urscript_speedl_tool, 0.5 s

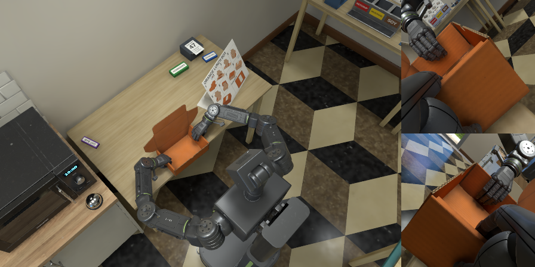R -38 1611 861, -13 99 -11, -73 -17 -66, 15, tips 12 27 104, 14 55 105, 3 55 105, -11 55 102, -24 54 91. L -219 1635 705, 12 99 11, -76 16 -63, 5, tips 13 -32 103, 17 -49 104, 3 -49 104, -11 -49 102, -23 -53 91. Base. Camera 2437, -2 87 48, 100 2 0

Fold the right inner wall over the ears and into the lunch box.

speedl(in_tool([-0.001, 0.002, 0.000, 0.10, -0.01, 0.00]), a=5) # right
rq_move(252) # right
set_thumb([0.001, 0.014, -0.012]) # right
set_index([0.000, -0.002, -0.003]) # right
set_middle([0.000, 0.000, 0.000]) # right
set_ring([0.000, 0.000, 0.000]) # right
set_little([0.000, 0.000, 0.000]) # right
speedl(in_tool([0.000, 0.000, 0.000, 0.00, 0.00, 0.00]), a=5) # left
rq_move(253) # left
set_thumb([0.000, 0.000, 0.000]) # left
set_index([0.000, 0.000, 0.000]) # left
set_middle([0.000, 0.000, 0.000]) # left
set_ring([0.000, 0.000, 0.000]) # left
set_little([0.000, 0.000, 0.000]) # left
set_base([0.000, 0.000, 0.000])
